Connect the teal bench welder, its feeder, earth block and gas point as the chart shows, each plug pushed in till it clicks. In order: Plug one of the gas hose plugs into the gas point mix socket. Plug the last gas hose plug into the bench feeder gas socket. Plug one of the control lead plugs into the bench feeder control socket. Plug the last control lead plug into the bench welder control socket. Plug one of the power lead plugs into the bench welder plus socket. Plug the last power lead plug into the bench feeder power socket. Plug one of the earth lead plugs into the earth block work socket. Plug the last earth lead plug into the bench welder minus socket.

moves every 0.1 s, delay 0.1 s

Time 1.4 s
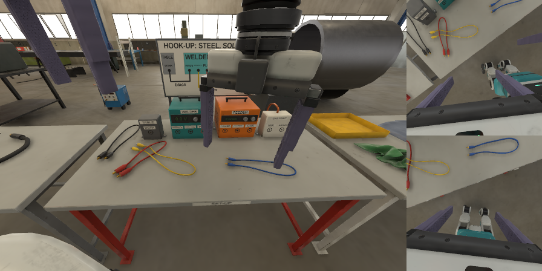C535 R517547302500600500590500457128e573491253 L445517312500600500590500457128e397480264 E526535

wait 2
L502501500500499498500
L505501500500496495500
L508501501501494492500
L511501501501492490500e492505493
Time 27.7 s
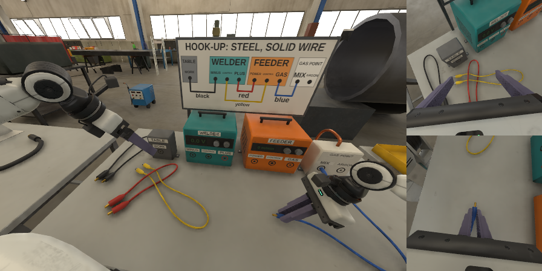C535 R567621307461591512521496598013e621542232 L444575344527588540583500444128e369541275 E526535

R522494532506527493500
R521496529507527493500
R521497525507527493500
R520497521507528493500
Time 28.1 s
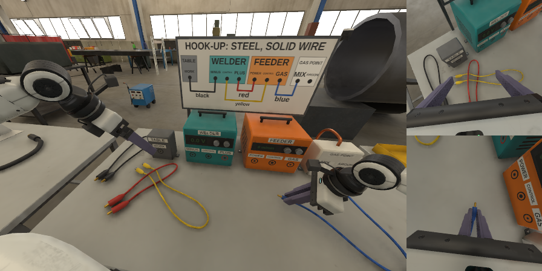C535 R576618320481592533557483581013e620535232 L444574344527588540583500444128e369541275 E526535

R519497518506528493500
R517497516506528493500
R517497513506528492500
R517497511505527492500
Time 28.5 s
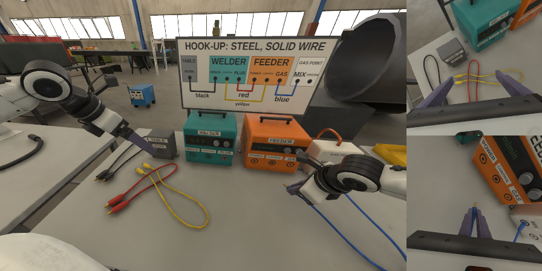C535 R584617328508589545582468548013e617531237 L444574344527588540583500444128e369541275 E526535

R517496510504527492500e481496526
R517497510504528491500
R517497511503527490500
R516500517502524492500
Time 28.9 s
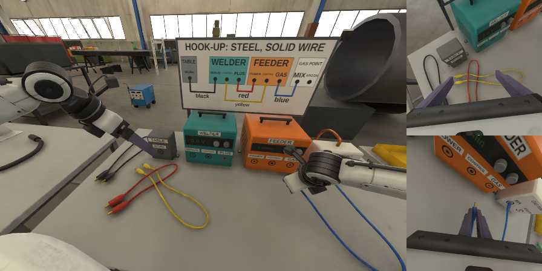C535 R592616333538583541589455509013e609531248 L444575344527588540583500444128e369541275 E526535

R514501525501519494500
R509503527500511496500
R505504523
R502502513501500500500
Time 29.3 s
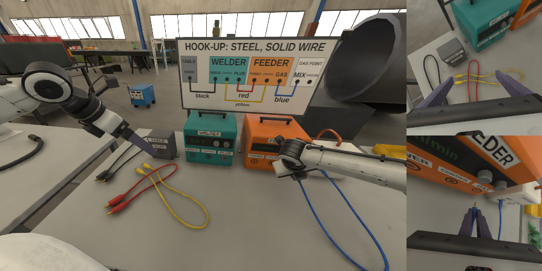C535 R597617343553579531584448488013e596536260 L444575344527588540583500444128e369541275 E526535

R501501504501500500500
hold
R500500500
hold
hold
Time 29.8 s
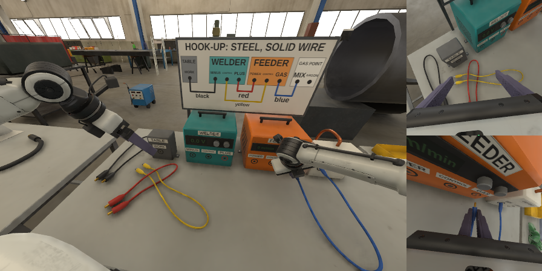C535 R598617346554578532584448487013e594537262 L444575344527588540583500444128e369541275 E526535

R501500507501499500500e497497501
R502500514503498500500
R502499514
R502499511
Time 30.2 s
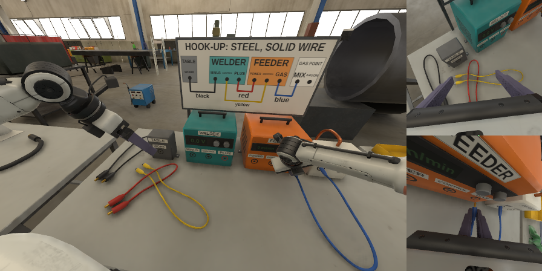C535 R599617350553578534584448487013e593537263 L444575344527588540583500444128e369541275 E526535

R501500508501500500500
R500500506
R500500507
R501499509
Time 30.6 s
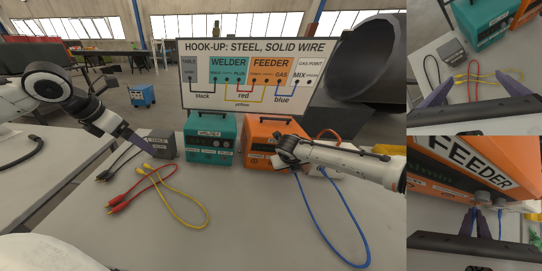C534 R599617352553578534584448487013e590539264 L444575344527588540583500444128e369541275 E526535

hold
hold
R500500501
R499500494
